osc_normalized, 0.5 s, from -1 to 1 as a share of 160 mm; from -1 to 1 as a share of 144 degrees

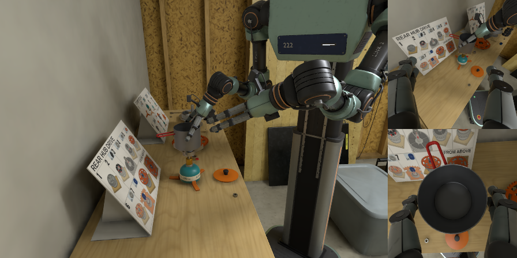R 405 -343 233, 42 -42 -81, -70 -71 0, 126, tips 0 -75 145, 12 74 147, -12 74 147. L 526 -37 385, -6 -87 -49, -100 7 0, 126, tips 0 75 145, 12 -74 147, -12 -74 147. Base. Camera 1047 333 598, -66 -66 -36, -69 72 -5

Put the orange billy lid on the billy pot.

[0.000, 0.000, 0.218, 0.000, 0.000, 0.000, -1.00, 0.000, 0.000, 0.000, 0.000, 0.000, 0.000, 0.000, 0.000, 0.000, 0.000, 0.000, 0.000, 0.000, 0.000, 0.000, -1.00, 0.000, 0.000, 0.000, 0.000, 0.000, 0.000, 0.000, 0.000, 0.000, 0.000, 0.000, 0.000]
